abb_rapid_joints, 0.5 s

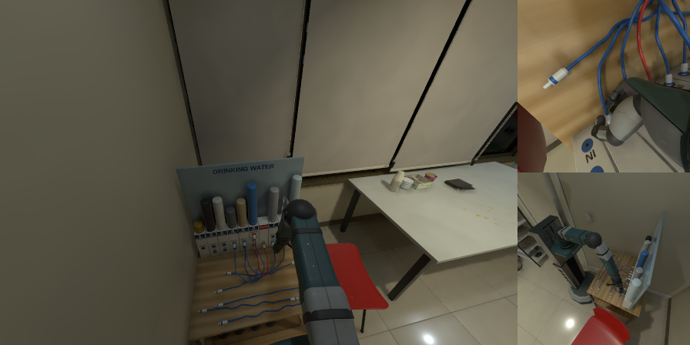R joints 8 70 89 -1 -116, 631 -119 830, 46 -61 -64, 1 73 -69, 10, tips 18 31 106, 18 64 108, 6 47 77. Torso joints 802. Camera 28 156 1775, 83 -16 -54, -19 -98 0
MoveAbsJ [8.2,70.1,89.0,-1.3,-115.8], vmax, fine, tool0;
g_MoveTo 9.5;
Set_thumb [17.7,30.6,106.0];
Set_index [17.7,63.8,108.1];
Set_middle [5.5,46.6,77.1];
Set_torso [802.1];

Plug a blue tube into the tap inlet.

MoveAbsJ [8.1,70.2,89.2,-1.5,-116.0], vmax, fine, tool0;
g_MoveTo 8.1;
Set_thumb [17.8,30.7,106.0];
Set_index [17.7,62.9,107.1];
Set_middle [5.8,43.7,74.2];
